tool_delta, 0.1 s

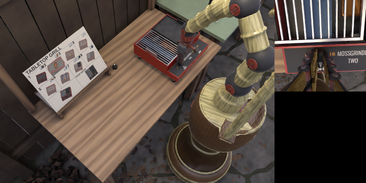R 275 1281 962, 0 100 0, 65 0 76, 11. Base. Camera 2218, 0 87 50, 100 0 0

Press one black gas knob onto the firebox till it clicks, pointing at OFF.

R500501502500500500489 B500500500
